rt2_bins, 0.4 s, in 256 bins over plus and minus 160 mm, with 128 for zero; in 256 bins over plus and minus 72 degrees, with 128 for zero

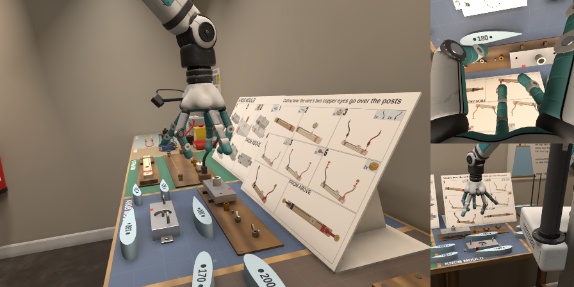R 549 352 162, -1 0 -100, 76 64 -1, 63, tips 0 -47 147, 113 -36 129, 21 29 147, -21 29 147, -113 -36 129. Base. Camera 555 -287 284, 3 98 -17, 100 -4 -7

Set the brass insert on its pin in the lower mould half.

0 149 126 95 128 128 103 196 128 139 128 128 128 128 124 123 128 132 123 128 128 128 128 128 128 128
